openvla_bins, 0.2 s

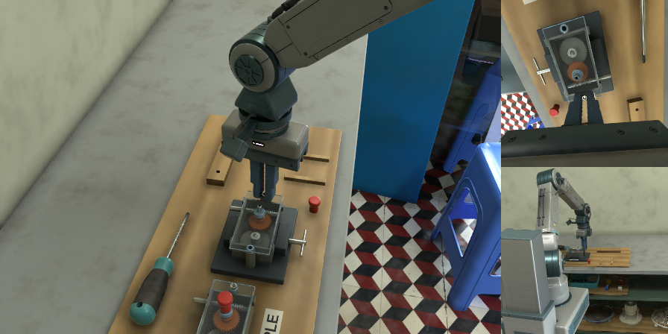R 21 34 779, 1 75 67, -93 -24 29, 7. Camera 1438, -1 -74 -67

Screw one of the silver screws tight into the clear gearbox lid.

128 128 128 129 192 185 0
